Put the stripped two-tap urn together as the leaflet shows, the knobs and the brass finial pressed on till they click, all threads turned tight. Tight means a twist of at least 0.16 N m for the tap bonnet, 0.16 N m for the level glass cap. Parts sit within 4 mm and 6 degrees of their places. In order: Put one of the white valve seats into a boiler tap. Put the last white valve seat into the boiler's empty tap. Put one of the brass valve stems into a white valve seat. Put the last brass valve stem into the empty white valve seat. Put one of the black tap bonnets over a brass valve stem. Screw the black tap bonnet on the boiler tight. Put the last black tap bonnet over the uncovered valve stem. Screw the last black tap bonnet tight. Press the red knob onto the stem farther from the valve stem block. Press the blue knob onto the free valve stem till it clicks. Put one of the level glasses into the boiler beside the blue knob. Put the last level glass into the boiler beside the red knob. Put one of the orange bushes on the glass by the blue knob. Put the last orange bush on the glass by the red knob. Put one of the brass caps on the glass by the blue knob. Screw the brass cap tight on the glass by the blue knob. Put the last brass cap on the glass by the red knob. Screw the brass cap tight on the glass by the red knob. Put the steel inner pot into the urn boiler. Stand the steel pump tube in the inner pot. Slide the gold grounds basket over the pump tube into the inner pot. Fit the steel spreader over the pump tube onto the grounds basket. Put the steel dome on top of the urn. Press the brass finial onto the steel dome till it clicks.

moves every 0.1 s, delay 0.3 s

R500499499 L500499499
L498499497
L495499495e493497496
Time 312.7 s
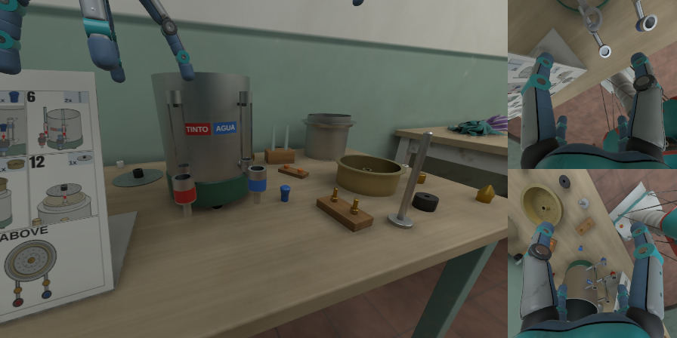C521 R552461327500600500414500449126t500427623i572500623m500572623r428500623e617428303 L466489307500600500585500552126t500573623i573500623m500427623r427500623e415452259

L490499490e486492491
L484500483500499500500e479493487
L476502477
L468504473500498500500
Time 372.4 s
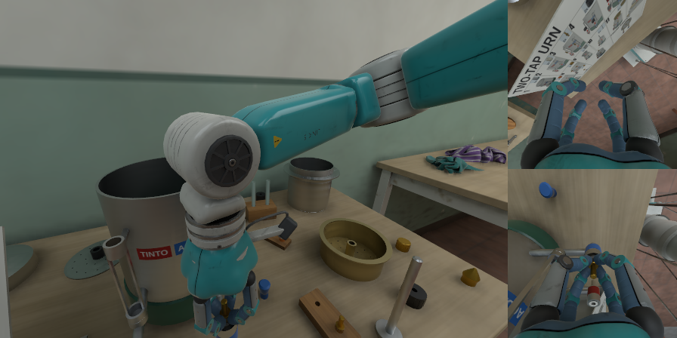C521 R492565292501600500460500408007t500490622i512500623m500511623r491500623e552498328 L388516241500600500590500543030t500522623i522500623m500478623r478500623e369466171

Rt500505498i492500497m500492497r507500497
Rt500499500i501500500m500501500r499500500
R500499499t500498500i502500500m500502500r498500500
Rt500497499i503500499m500503499r497500499
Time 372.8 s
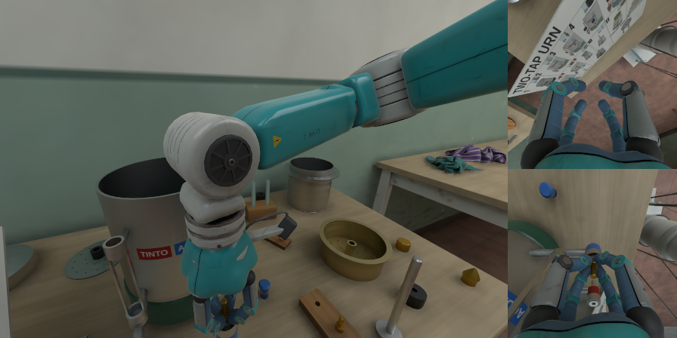C521 R492565292501600500460500408008t500490622i512500623m500511623r491500623e552498328 L388516241500600500590500543030t500522623i522500623m500478623r478500623e369466171

Rt500495499i504500499m500505499r494500499
Rt500494500i506500500m500506500r492500500
Ri503500500r494500500
Rm500502500
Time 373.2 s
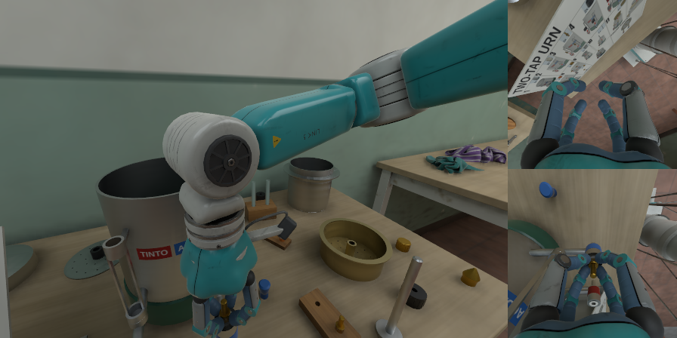C521 R492565292501600500460501408014t500487622i515500623m500514623r488500623e552498328 L388516241500600500590500543030t500522623i522500623m500478623r478500623e369466171

Rr499500500
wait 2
R501494500t500493500i507500500m500507500r493500500
R501487500t500489500i511500500m500511500r489500500
R500477500
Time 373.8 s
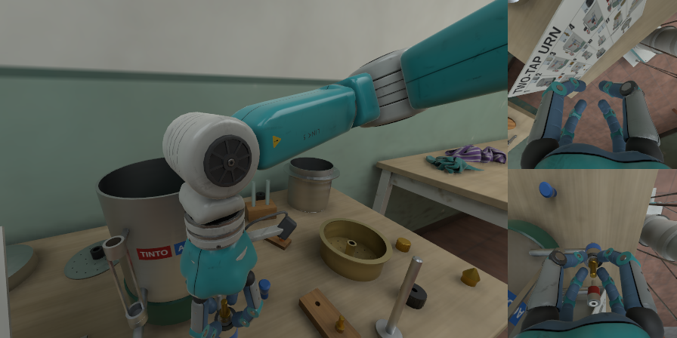C521 R492565292501600500460501408024t500481623i519500623m500519623r481500623e552498328 L388516241500600500590500543030t500522623i522500623m500478623r478500623e369466171

R501469499
R502464498500499500500
R503464496500498500500
R506472494500498500500
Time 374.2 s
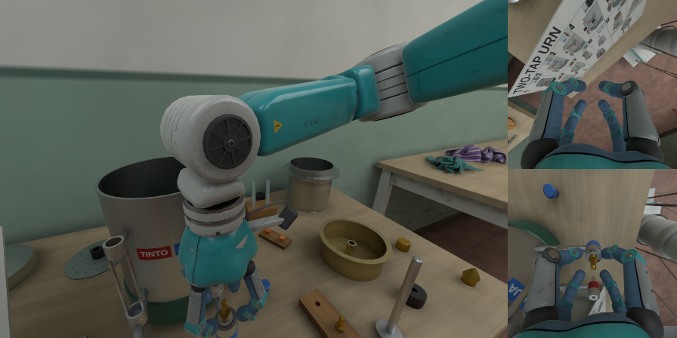C521 R492560292500600500460500408042t500472623i527500623m500527623r473500623e552495329 L388516241500600500590500543030t500522623i522500623m500478623r478500623e369466171

R511482492500498500500
R518495492500497500500
R525507495500496500500
R533518499500494500500
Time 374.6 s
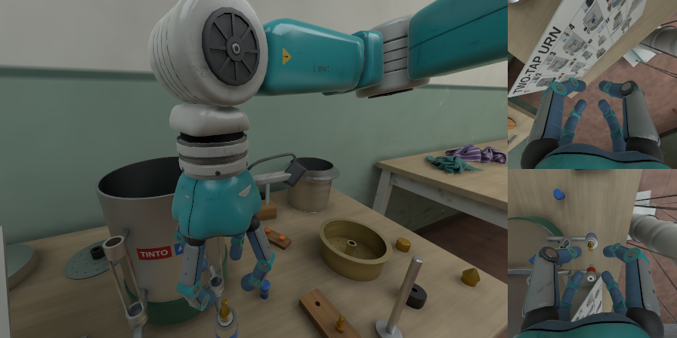C521 R493546290500600500462500407046t500470623i530500623m500529623r470500623e552487331 L388516241500600500590500543030t500522623i522500623m500478623r478500623e369466171

R540526505500492500500e540508500
R546531511499490500500e552505498
R548532516499489500500
R548530518500490500500
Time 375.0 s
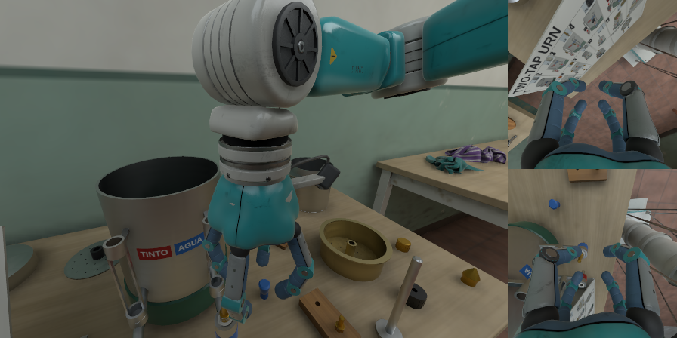C521 R503548288500600500468500405046t500470623i530500623m500530623r470500623e561488331 L388516241500600500590500543030t500522623i522500623m500478623r478500623e369466171

R544527519500492500500
R536522518500495500500
R529519516501497500500e530493490
R520516512501498500500
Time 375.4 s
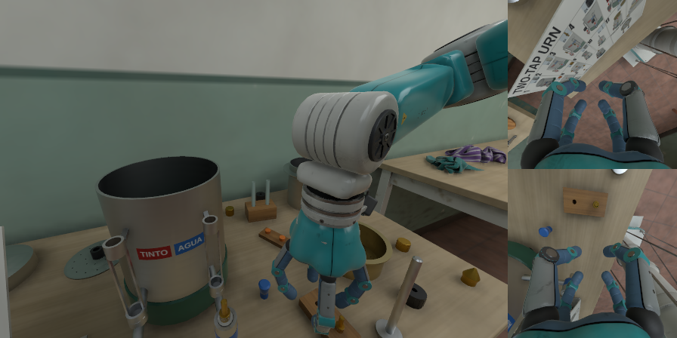C521 R524563295500600500483500401046t500470623i530500623m500530623r470500623e585490329 L388516241500600500590500543030t500522623i522500623m500478623r478500623e368466171

R512514508500499500500
R506511504
R502508500
R500504499
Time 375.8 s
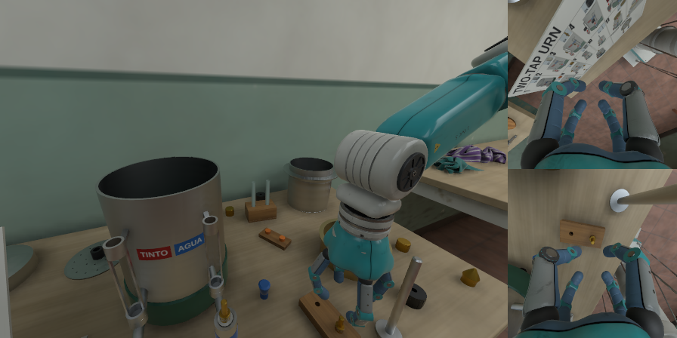C521 R537572302500600500489500401046t500470623i530500623m500530623r470500623e599488324 L388516241500600500590500543030t500522623i522500623m500478623r478500623e368466171

hold
hold
hold
hold
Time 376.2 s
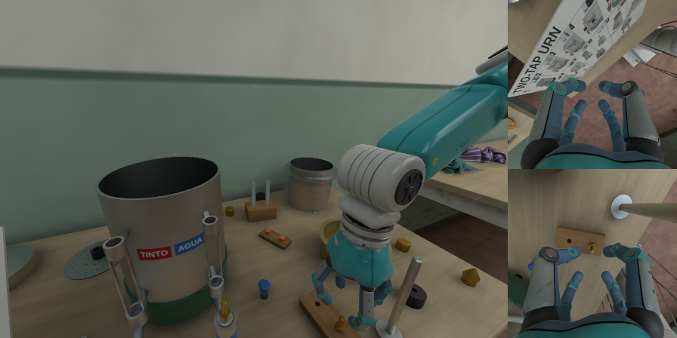C521 R539576303500600500490500401046t500470623i530500623m500530623r470500623e600490323 L388517241500600500590500543030t500522623i522500623m500478623r478500623e368466171

R500502500t500504500i496500500m500496500r504500500
R500507500
R500513499501500501500t500504500i496500500m500496500r504500500
R499518500t500504500i496500500m500495500r504500500
R499521500500500500500t500504500i496500500r504500500
R499521500t500504500i496500500m500495500r504500500
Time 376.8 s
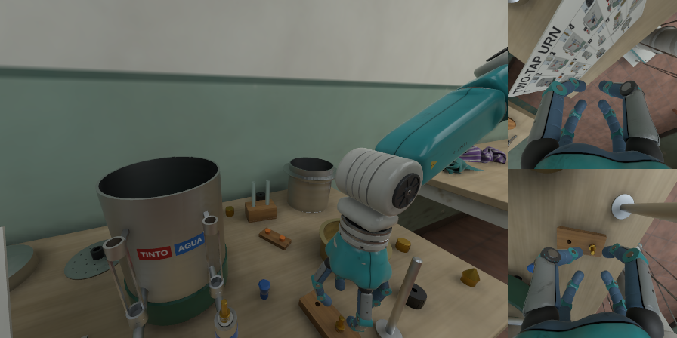C521 R539578303500600500490500401041t500473623i527500623m500527623r473500623e599491323 L388517241500600500590500543030t500522623i522500623m500478623r478500623e369466171

R500517500t500504500i496500500m500495500r504500500e495510500
R500513499t500504500i496500500m500495500r504500500
R500508499t500504500i496500500m500495500r504500500
R500504500t500504500i495500500m500495500r505500500
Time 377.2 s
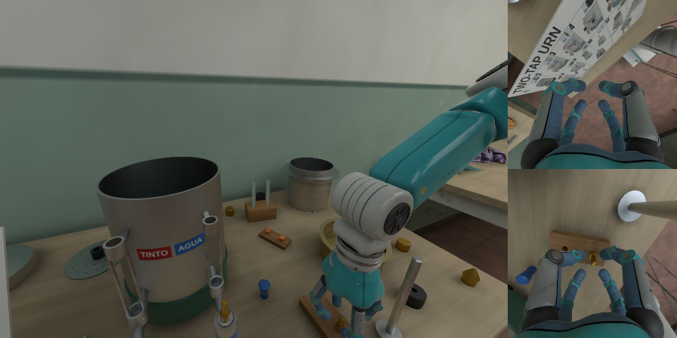C521 R538587303500600500490500401031t500478623i523500623m500522623r477500623e598497322 L388517241500600500590500543030t500522623i522500623m500478623r478500623e369466171

Rt500504500i495500500m500495500r505500500
Rt500504500i495500500m500495500r505500500
R501499499t500504500i495500500m500495500r505500500
Rt500504501i495500500m500495500r505500500
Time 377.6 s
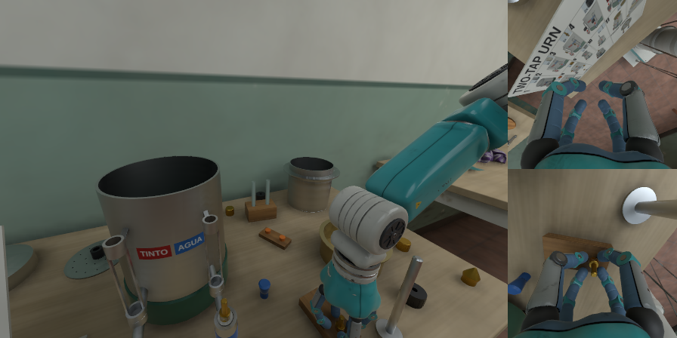C521 R538591303500600500490500401021t500483623i518500623m500517623r482500623e596499322 L388516241500600500590500543030t500522623i522500623m500478623r478500623e369466171

Rt500504501i497500500m500499500r505500500
Rt500499500i500500499r505500500
Rt500506496i491500495m500490495r508500496
Rt500518489i474500484m500473483r523500484
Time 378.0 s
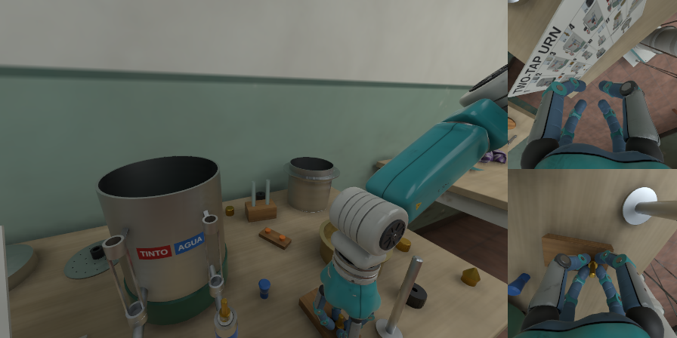C521 R538591303500600500490500401012t500487623i514500624m500513624r487500623e597500322 L388516241500600500590500543030t500522623i522500623m500478623r478500623e369466171

Rt500522485i468500477m500468476r529500477
Rt500521486i470500478
Rm500470477r527500479
hold
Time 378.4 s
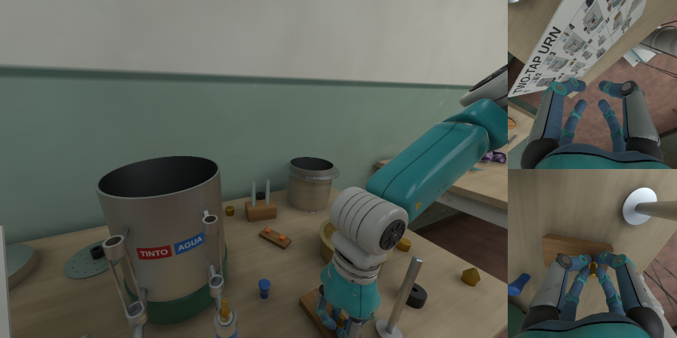C521 R539591303500600500490500401009t500489623i512500623m500511623r490500623e597500322 L388516241500600500590500543030t500522623i522500623m500478623r478500623e369466171

hold
R500495500
R500489499
R500482499
R499476497
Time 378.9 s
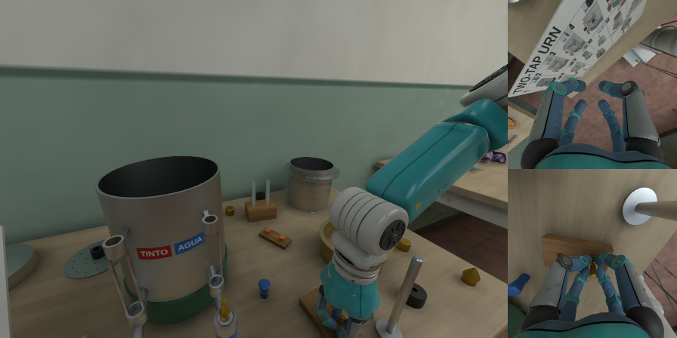C521 R539592303500600500490500401008t500490622i512500623m500511623r491500622e597500322 L388516241500600500590500543030t500522623i522500623m500478623r478500623e368466171

R495472492
R490470485500501500500e492490506
R483469480500502500500
R476469477500503500500
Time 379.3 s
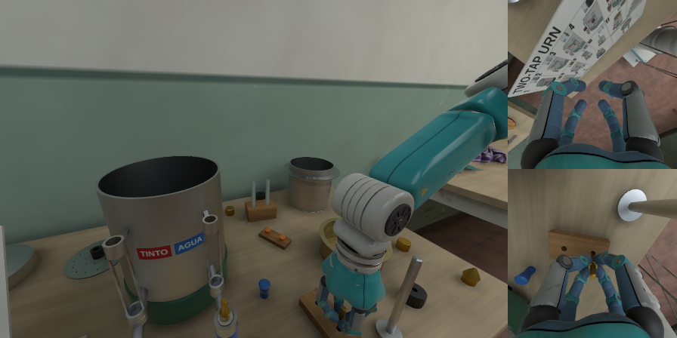C521 R538585302500600500490500401008t500490622i512500623m500511623r491500622e598496323 L388516241500600500590500543030t500522623i522500623m500478623r478500623e368466171

R470471478500504500500
R465472478500505499500
R461475480500506499500e449506509
R457478482500507500500e446503506
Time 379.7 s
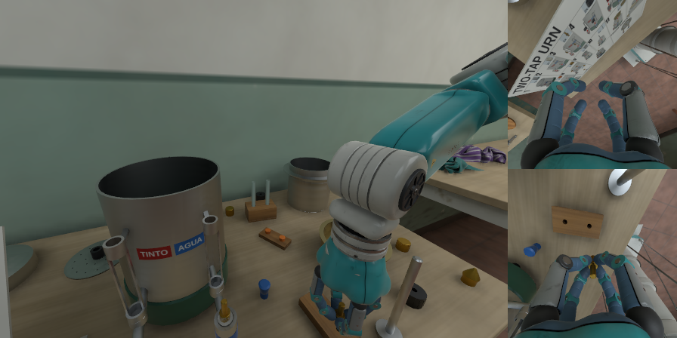C521 R531572295499600500487500401008t500490622i512500623m500511623r491500622e591494326 L388516241500600500590500543030t500522623i522500623m500478623r478500623e368466171

R452479484499507500500e443501502
R449480485499507500500
R447483488500507500500
R447486490500506500500
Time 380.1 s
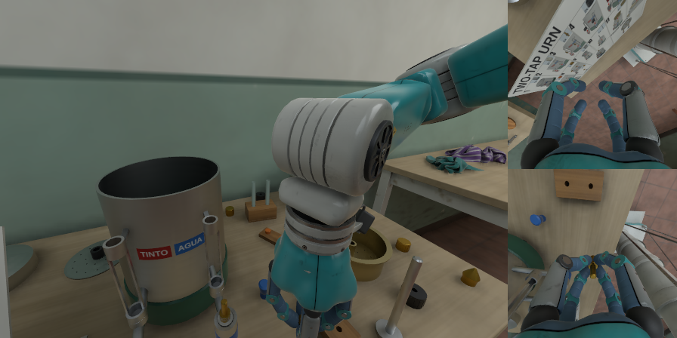C521 R513561286500600501478501403008t500490622i512500623m500511623r491500622e570497329 L388516241500600500590500543030t500522623i522500623m500478623r478500623e369466171

R450489492500505500500
R453491494500504501500
R459495497500503501500t500520487m501470477r527500478
R467498499m501470477
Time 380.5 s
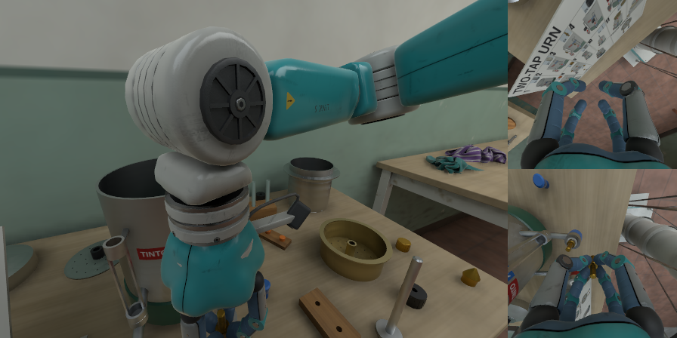C521 R487553280500600500467500406008t500490622i512500623m500511623r491500622e540497325 L388516241500600500590500543030t500522623i522500623m500478623r478500623e369466171

R475501499t500521486i469500477m501468475r529500477
R483504499m501468475
R492506500m501468475
R498505500500501500500m501468475
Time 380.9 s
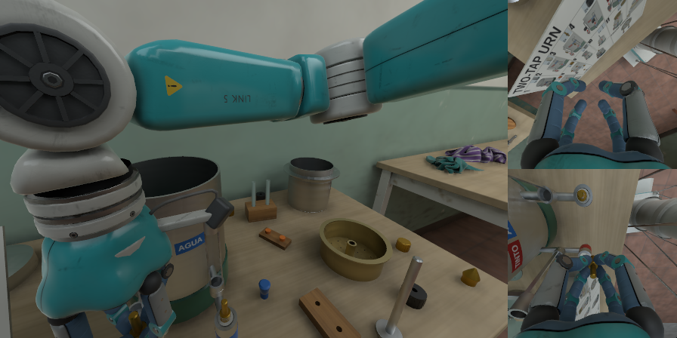C521 R472552279500600500463500407008t500490622i512500623m500511623r491500622e530496321 L388516241500600500590500543030t500522623i522500623m500478623r478500623e369466171

R500503499m502468475
Rm502468475
Rm502468475
Rm502468475
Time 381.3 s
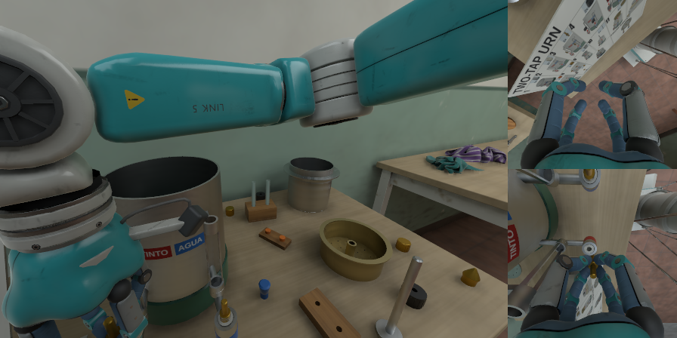C521 R467555280500600500463500407008t500490622i512500623m500511623r491500622e527497319 L388516241500600500590500543030t500522623i522500623m500478623r478500623e369466171

Rm502468475
Rt501521486i469501477m502468475
Rt501521486i469501477m502468475
Rt501521486i469501477m502468475r529501477
Rt501521486i469501477m502468475r529501477
R500500501t501521486i469501477m502468475r529501477
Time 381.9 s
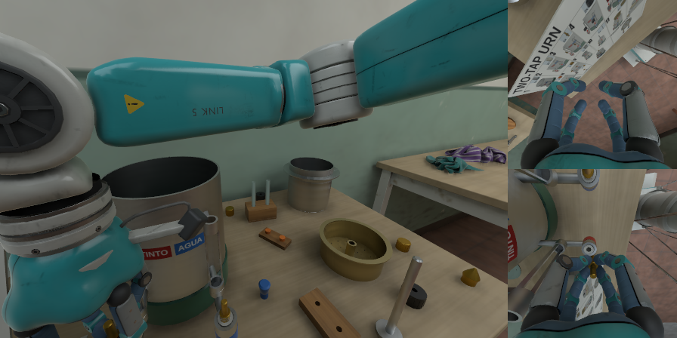C521 R467555279500600500463500407008t500490622i512500623m500511623r491500622e527498319 L388516241500600500590500543030t500522623i522500623m500478623r478500623e369466171

R499502502t501521486i469501477m502468475r529501477
R499504502t501521486i469501477m502468475r529501477
R499504502t501521486i469501477m502468475r529501477
R499503502t501521486i469501477m502468475r529501477
R499503501t501521486i469501477m502468475r529501477
